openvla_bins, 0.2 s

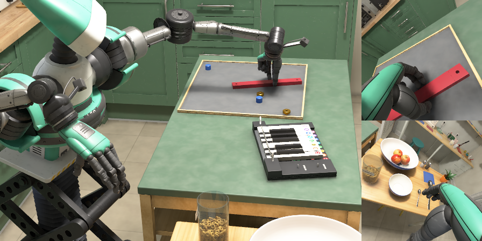R -176 122 1299, 5 89 46, 89 17 -42, 96, tips 15 -12 123, 21 106 124, 4 106 125, -13 107 122, -28 104 102. L 338 -149 2191, 5 89 46, 7 45 -89, 39, tips 14 -20 124, 24 -74 125, 6 -74 125, -10 -40 66, -21 -39 59. Base. Camera 915, -4 -89 -46

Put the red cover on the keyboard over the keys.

128 128 128 128 128 128 255 128 128 128 128 128 128 128 128 128 128 128 128 128 128 128 128 130 129 128 128 128 102 128 128 128 128 128 128 128 128 128 128 128 128 128 128 128 128 128 128
